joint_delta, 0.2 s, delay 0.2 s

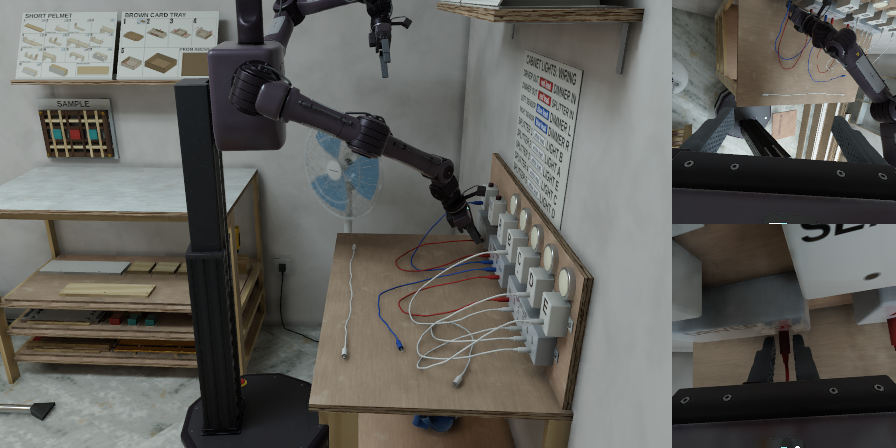R joints 68 6 -103 41 -32 -18 -49, 710 -41 932, 56 10 -82, -12 -97 -19, 19. L joints 160 55 -138 98 -76 58 129, 460 262 1407, 6 -50 -87, -7 -87 49, 110. Torso joints 911. Base. Camera 203 -1640 1622, 4 93 -37, 100 -5 -1

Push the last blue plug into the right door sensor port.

R562594513702416417597500 L501501500501500500500500
